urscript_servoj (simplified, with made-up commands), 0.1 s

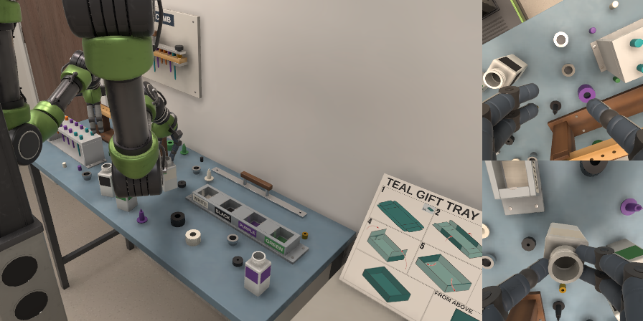R joints -53 9 92 -31 -76 -128, 419 131 151, -1 0 -100, -100 -1 1, 24, tips 0 -20 145, 12 21 147, -12 21 146. L joints 28 -17 128 -21 -77 -149, 348 404 203, 0 0 -100, 50 86 0, 49, tips 0 34 146, 12 -33 147, -12 -33 147. Torso joints 816. Base. Camera -260 -781 804, 65 57 -50, 67 -74 3
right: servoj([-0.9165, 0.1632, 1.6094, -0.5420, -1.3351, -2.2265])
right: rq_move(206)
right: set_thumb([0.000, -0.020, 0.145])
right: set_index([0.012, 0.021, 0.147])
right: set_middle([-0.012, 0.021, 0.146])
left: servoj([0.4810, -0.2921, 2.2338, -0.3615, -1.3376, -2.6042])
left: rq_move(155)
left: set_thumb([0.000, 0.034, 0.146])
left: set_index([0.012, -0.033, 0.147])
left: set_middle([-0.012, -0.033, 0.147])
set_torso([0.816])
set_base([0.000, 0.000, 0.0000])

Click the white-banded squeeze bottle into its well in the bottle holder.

right: servoj([-0.7484, 0.1081, 1.7092, -0.3935, -1.2439, -2.5189])
right: rq_move(236)
right: set_thumb([0.000, -0.007, 0.140])
right: set_index([0.012, 0.011, 0.143])
right: set_middle([-0.012, 0.011, 0.143])
left: servoj([0.4823, -0.2919, 2.2333, -0.3610, -1.3368, -2.6053])
left: rq_move(154)
set_base([0.000, 0.000, -0.0001])
